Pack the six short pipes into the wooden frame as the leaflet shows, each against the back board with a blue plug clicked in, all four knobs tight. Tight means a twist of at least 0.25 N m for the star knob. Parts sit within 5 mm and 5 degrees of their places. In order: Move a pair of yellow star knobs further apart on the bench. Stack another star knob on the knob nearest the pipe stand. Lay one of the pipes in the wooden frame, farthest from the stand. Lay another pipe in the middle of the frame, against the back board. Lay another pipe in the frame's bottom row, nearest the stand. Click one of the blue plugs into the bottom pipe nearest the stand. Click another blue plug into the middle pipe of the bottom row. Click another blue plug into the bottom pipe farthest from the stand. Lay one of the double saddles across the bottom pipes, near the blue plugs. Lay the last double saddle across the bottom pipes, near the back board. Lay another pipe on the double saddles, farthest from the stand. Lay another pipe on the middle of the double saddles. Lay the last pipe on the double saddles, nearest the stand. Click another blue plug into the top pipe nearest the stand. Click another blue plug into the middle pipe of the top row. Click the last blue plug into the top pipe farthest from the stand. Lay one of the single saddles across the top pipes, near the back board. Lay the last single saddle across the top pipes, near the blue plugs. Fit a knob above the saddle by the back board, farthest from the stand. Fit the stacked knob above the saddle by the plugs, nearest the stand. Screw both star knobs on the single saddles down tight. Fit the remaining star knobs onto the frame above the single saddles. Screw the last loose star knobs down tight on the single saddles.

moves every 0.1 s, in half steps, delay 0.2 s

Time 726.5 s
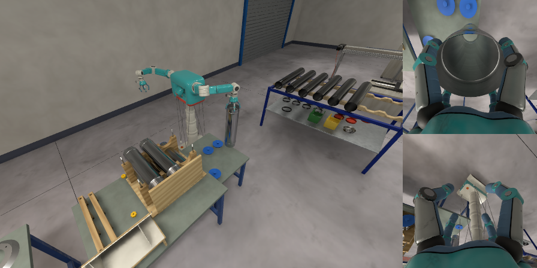C539 R306726738506600498587496549076t500456623i544500623m500544623r456500623e326687807 L563719604500600500498500600121t500569624i567500624m500434624r433500624e494663586

B512501500
B504501489
B503501480
B502501479
hold
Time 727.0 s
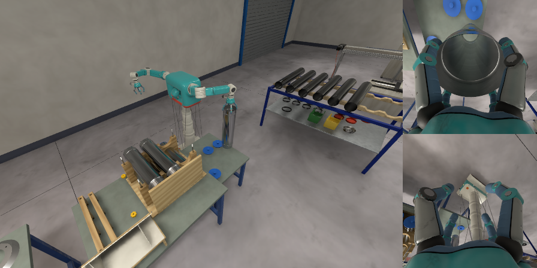C539 R301725734505600498587497550076t500456623i544500623m500544623r456500623e320687803 L560719601500600500497500600121t500569624i567500624m500434624r432500624e488663582

hold
hold
hold
hold
hold
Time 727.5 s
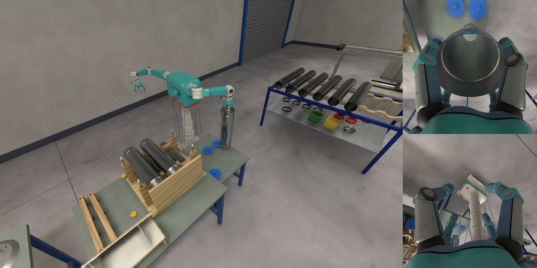C539 R301725737505600497588496547076t500456623i544500623m500544623r456500623e322687805 L555719597500600500500500600121t500569624i567500624m500434624r432500624e485663581

hold
L502492504
hold
hold
L469484492503506496500
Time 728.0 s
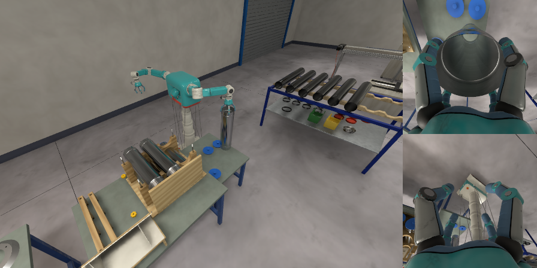C539 R301726737506600497588496547076t500456623i544500623m500544623r456500623e322687805 L555719597500600500500500600121t500569624i567500624m500434624r432500624e485663581

L437476484507512493500
L413468479509514491500
L403462478509518489500
L401458482507522489500
L404454486507522489500
